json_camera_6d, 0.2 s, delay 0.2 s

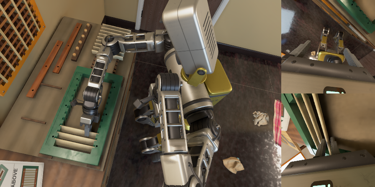R -253 184 891, -21 86 46, 9 -46 89, 18. L 54 65 725, -12 45 89, -20 -88 42, 110. Base. Camera 950, 12 -45 -89
{"right": {"position": [-0.253, 0.184, 0.891], "rotation": [-0.974, -0.224, -0.019, 0.088, -0.456, 0.885], "gripper": 0.018}, "left": {"position": [0.054, 0.065, 0.725], "rotation": [-0.971, 0.131, -0.198, -0.205, -0.884, 0.421], "gripper": 0.110}, "base": [0.000, 0.000, 0.000]}

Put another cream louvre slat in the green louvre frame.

{"right": {"position": [-0.241, 0.135, 0.878], "rotation": [-0.974, -0.225, -0.020, 0.093, -0.478, 0.873], "gripper": 0.018}, "left": {"position": [0.054, 0.065, 0.725], "rotation": [-0.971, 0.131, -0.198, -0.205, -0.884, 0.421], "gripper": 0.110}, "base": [0.000, 0.000, 0.000]}
